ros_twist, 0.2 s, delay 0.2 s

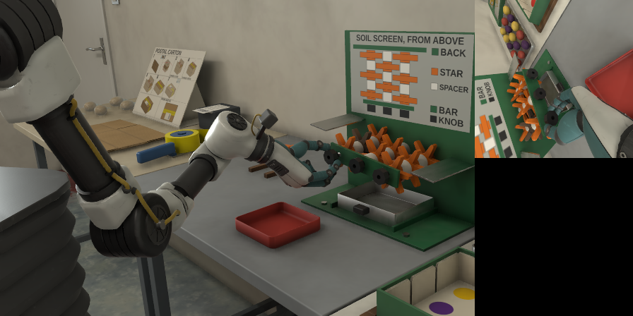R 564 -442 132, 82 -57 -1, -32 -45 -84, 23, tips 16 26 124, 24 64 125, 6 65 125, -10 40 60, -21 40 55. Base. Camera -494 -660 480, 89 35 -30, 34 -94 -8

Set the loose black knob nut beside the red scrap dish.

twist: {linear: {x: -0.018, y: 0.018, z: -0.001}, angular: {x: 0.06, y: -0.03, z: -0.04}}
gripper: {position: 0.009}
thumb: {thumb_x: 0.000, thumb_y: 0.000, thumb_z: 0.000}
index: {index_x: 0.000, index_y: 0.000, index_z: 0.000}
middle: {middle_x: 0.000, middle_y: 0.000, middle_z: 0.000}
ring: {ring_x: 0.000, ring_y: 0.005, ring_z: -0.006}
little: {little_x: -0.004, little_y: 0.000, little_z: -0.007}
cmd_vel: {linear: {x: 0.000, y: 0.000}, angular: {z: 0.00}}
